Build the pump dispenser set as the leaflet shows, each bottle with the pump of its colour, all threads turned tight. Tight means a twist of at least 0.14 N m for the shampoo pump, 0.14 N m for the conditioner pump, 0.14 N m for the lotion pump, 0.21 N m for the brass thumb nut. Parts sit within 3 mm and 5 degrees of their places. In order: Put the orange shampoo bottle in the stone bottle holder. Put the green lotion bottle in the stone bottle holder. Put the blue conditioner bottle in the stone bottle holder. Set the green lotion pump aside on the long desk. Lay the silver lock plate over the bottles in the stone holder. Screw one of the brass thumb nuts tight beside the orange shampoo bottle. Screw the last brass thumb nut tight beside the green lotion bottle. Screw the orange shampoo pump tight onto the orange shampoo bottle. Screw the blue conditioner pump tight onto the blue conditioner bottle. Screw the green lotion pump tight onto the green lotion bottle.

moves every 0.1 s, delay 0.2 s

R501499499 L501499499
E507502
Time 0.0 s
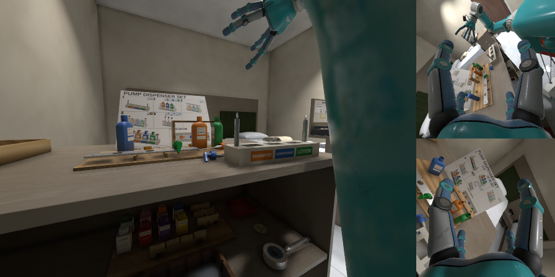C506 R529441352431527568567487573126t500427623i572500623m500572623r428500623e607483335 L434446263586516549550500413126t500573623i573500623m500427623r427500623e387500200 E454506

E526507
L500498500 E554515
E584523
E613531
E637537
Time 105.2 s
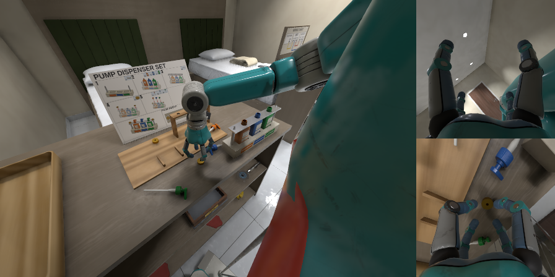C542 R497592335500600500541500409042t500472623i527500623m500528623r472500623e567519337 L460428232581443488498518402126t500573623i573500623m500427623r427500623e438523214 E448541

hold
hold
R502506498t500501500i499500500m500498500r501500500
R502514497m500499500
R503516497
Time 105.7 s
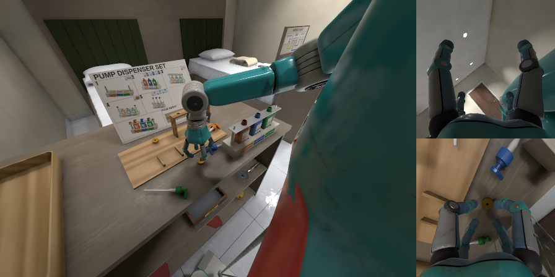C542 R497592336500600500541500409042t500472623i527500623m500528623r472500623e567519337 L460428232581443488498518402126t500573623i573500623m500427623r427500623e438523214 E448541

R502514498
R502513499
R501513499
R500510499
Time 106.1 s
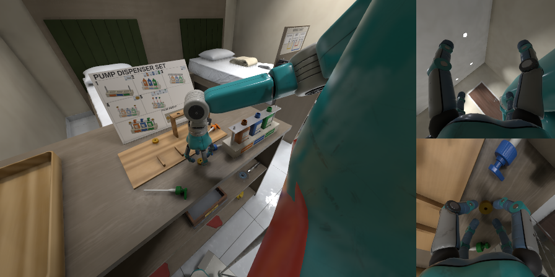C542 R497599335500600500541500409040t500473623i527500623m500527623r473500623e566522335 L460428232581443488498518402126t500573623i573500623m500427623r427500623e438523214 E448541

R500506500
R500502500
hold
Rt500504500i496500500m500495500r504500500
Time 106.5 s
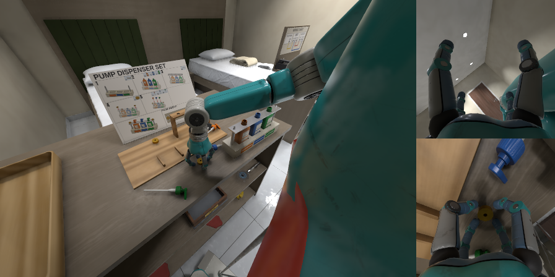C542 R497603334500600500541500409040t500473623i527500623m500527623r473500623e565523333 L460428232581443488498518402126t500573623i573500623m500427623r427500623e438523214 E448541

Rt500511500i489500500m500489500r511500500
Rt500506498i492500497m500491497r509500497
Rt500514494i480500491m500480491r520500491
R501500500t500520489i472500483m500471483r528500483
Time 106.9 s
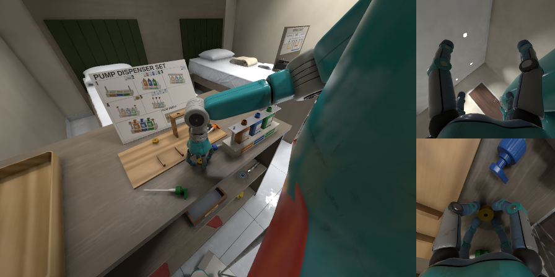C542 R497603334500600500541500409028t500480623i521500623m500521623r479500623e565523333 L460428232581443488498518402126t500573623i573500623m500427623r427500623e438523214 E448541

Rt500521489i472500483m500471483r528500483
Rm500472483
Rm500472482
hold
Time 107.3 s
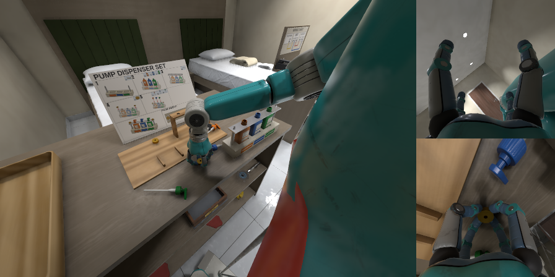C542 R497604335500600500541500409021t500483622i517500621m500517622r483500621e565524333 L460428232581443488498518402126t500573623i573500623m500427623r427500623e438523214 E448541

hold
R501488500500499500500
R502475500
R503460501500499500500
R505451502500498500500
